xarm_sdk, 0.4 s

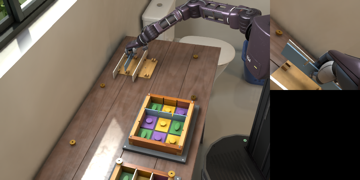R 585 -424 71, 12 -6 -99, 87 -48 14, 0, tips 13 35 104, 20 45 105, 5 45 104, -8 35 48, -18 34 43. Base. Camera 766 947 1076, -10 -74 -67, -98 20 -7
arm.set_servo_cartesian([585.0, -424.2, 71.4, 172.0, -0.2, 61.0])
arm.set_gripper_position(0)
arm.move_thumb(12.8, 34.7, 103.6)
arm.move_index(19.6, 44.7, 105.1)
arm.move_middle(5.0, 44.7, 104.4)
arm.move_ring(-8.3, 34.6, 48.3)
arm.move_little(-18.0, 33.7, 43.5)
base.move(0.0, 0.0, 0.0)

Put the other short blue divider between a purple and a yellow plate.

arm.set_servo_cartesian([580.0, -348.0, 122.4, 174.7, -0.4, 74.5])
arm.move_thumb(19.7, 71.9, 77.9)
arm.move_index(14.8, 23.6, 92.9)
arm.move_middle(3.5, 25.8, 91.8)
arm.move_ring(-8.4, 34.8, 48.1)
arm.move_little(-18.0, 34.7, 42.4)
